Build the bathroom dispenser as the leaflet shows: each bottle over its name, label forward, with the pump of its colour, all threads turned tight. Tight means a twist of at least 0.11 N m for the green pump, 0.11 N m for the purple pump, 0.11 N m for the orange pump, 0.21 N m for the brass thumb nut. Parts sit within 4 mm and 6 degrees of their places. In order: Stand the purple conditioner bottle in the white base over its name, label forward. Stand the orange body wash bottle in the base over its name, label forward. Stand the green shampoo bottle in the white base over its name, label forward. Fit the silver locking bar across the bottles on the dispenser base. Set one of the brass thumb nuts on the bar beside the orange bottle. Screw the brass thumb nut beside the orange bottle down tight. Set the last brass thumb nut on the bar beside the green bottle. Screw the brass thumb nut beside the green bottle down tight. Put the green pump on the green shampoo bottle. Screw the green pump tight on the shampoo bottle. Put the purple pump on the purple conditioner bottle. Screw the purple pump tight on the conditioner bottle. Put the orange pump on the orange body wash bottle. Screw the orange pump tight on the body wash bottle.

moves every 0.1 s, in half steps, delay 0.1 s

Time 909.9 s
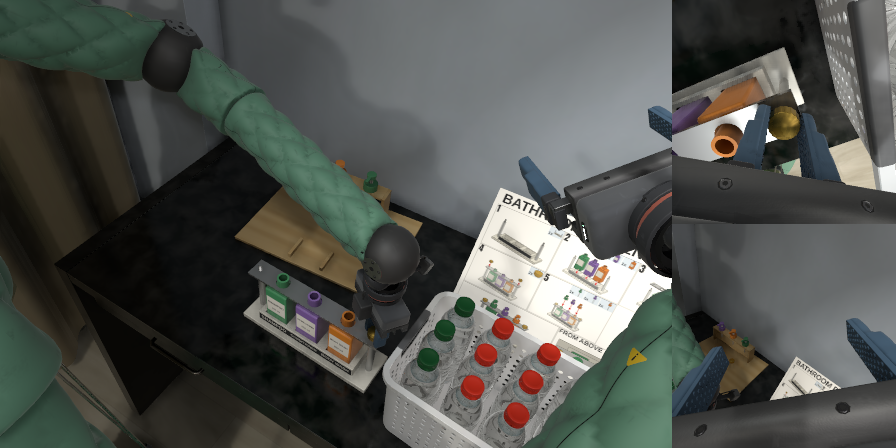C545 R563568349497521598589457512110e496650246 L527693374500600500533500405026e432603452

L497496501500526500500e515488491
L497496501500520500500
L497496501500514500500
hold
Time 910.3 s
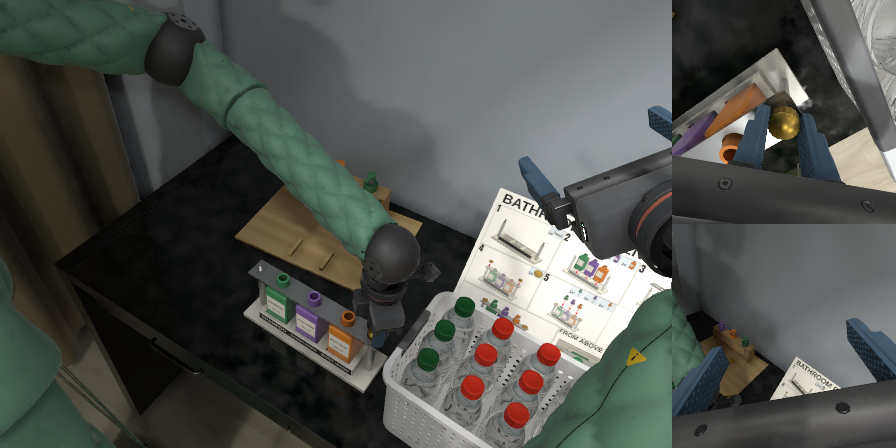C545 R563568349497521598589457512110e496650246 L527693374500600500514500401026e434601452

hold
L497496501501502498513
hold
hold
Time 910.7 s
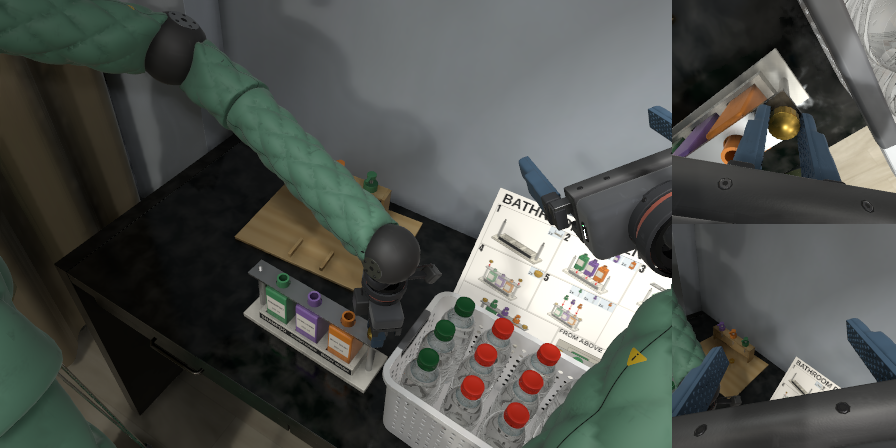C545 R563568349497521598589457512110e496650246 L527693374500600500512500401026e434600452

L498496499500500500500
L498494499
L496482498
L496466500
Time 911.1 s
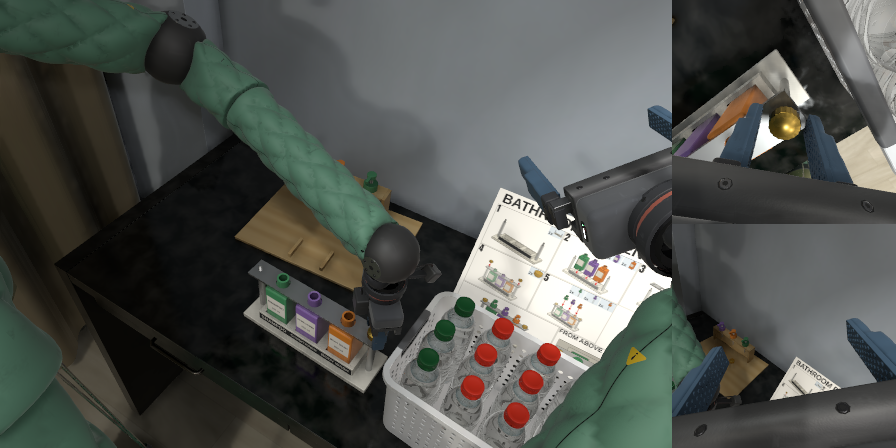C545 R563568349497521598589457512110e496650246 L527693374500600500512500401039e434600452

L494452515501500498500
L489448535502500496530
L480462565501498492500
L472476593502498486500
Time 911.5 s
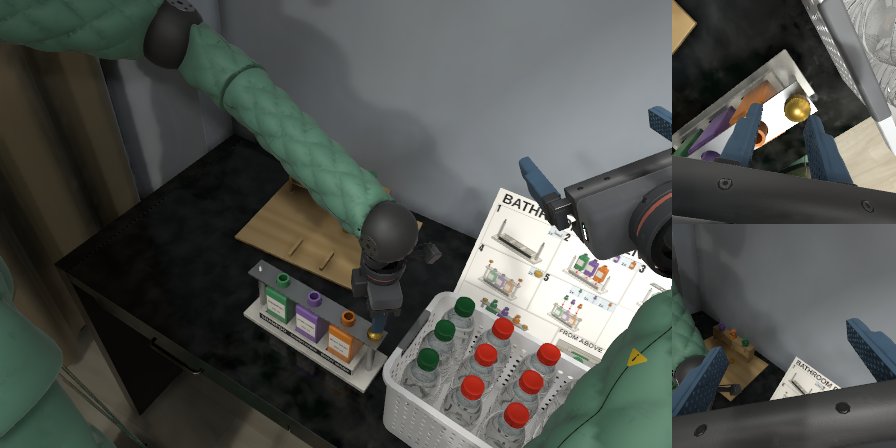C545 R563568349497521598589457512110e496650246 L525684379502600501512500401039e432596457

L468494617504496480500
L467506628505496474500
L468518632505496474500e411498572
L469522629505496474500e413500562
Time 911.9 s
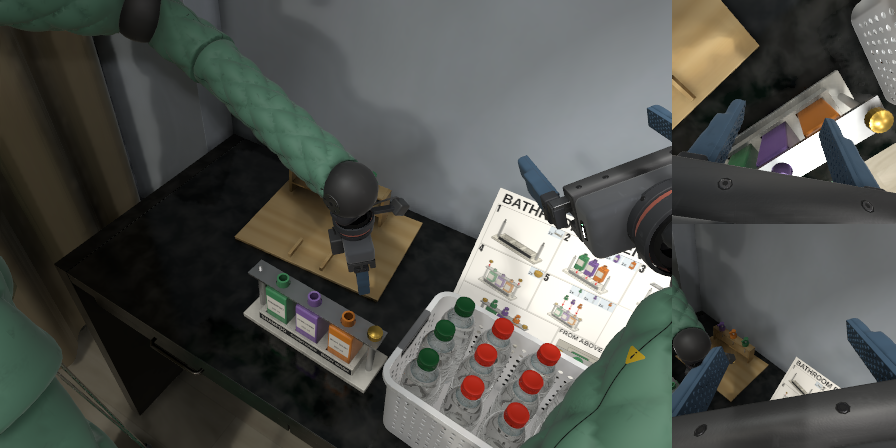C545 R563568349497521598589457512110e496650246 L519684404518598504515501401069e416593474

L471528629506496472500
L471534629506496472500
L471538629503496473500
L474542628503496473500
